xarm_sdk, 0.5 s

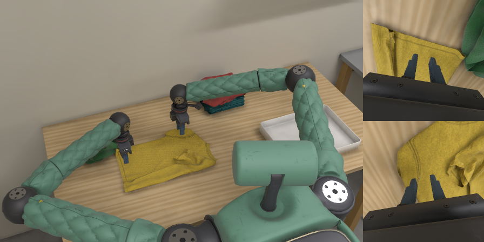R 801 -17 74, -2 0 -100, -100 0 2, 30. L 730 269 65, -3 0 -100, 100 1 -3, 26. Base. Camera -458 446 1389, 68 -25 -68, -36 -93 -1
right.set_servo_cartesian([800.8, -16.9, 73.7, 178.6, 0.1, -89.9])
right.set_gripper_position(234)
left.set_servo_cartesian([730.4, 268.9, 64.8, -178.4, 0.0, 90.3])
left.set_gripper_position(205)
base.move(0.0, 0.0, 0.0)

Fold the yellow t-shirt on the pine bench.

right.set_servo_cartesian([849.7, -26.0, 88.5, 179.8, 0.1, -90.0])
left.set_servo_cartesian([820.0, 248.7, 82.2, -179.6, -0.1, 90.3])
base.move(-0.1, 0.0, 0.0)
